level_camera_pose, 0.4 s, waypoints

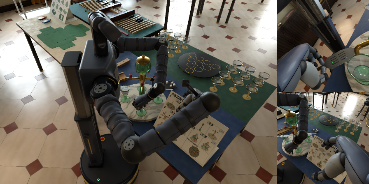R 213 671 622, -43 87 25, 50 0 86, 80, tips 15 -1 125, 24 94 125, 6 94 125, -10 41 66, -22 39 59. L 23 1003 882, -5 100 7, 99 4 16, 0, tips 18 -34 106, 19 -54 108, 6 -44 68, -10 -42 61, -22 -40 55. Base. Camera 1193, 1 70 72, 100 -2 0
R553668405457587525550500586080t500500500i500500500m500500500r500500500l500500500 L506751471495600507599504516000t500500500i500500500m500500500r500500500l500500500 B500500500

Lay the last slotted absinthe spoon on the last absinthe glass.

R553668405456586526550500587081t499500500 L509758481494599508600506499000t500497499i501504497m500500498r500500498l500499498
